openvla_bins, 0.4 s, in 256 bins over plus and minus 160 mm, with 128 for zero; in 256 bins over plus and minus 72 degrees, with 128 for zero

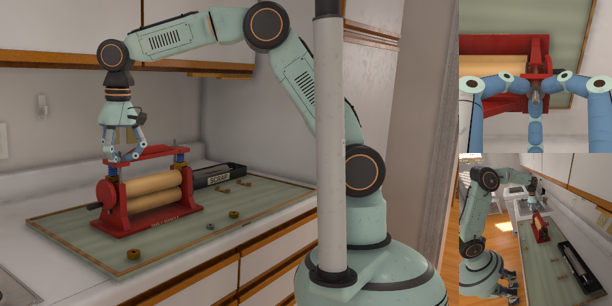R -268 21 966, -3 98 20, -94 4 -34, 17, tips 0 -16 132, 15 8 132, -14 8 132. Base. Camera 426, 4 -98 -21

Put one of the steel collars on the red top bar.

128 129 128 128 128 128 24 128 126 129 133 130 131 124 130 130 128 128 128
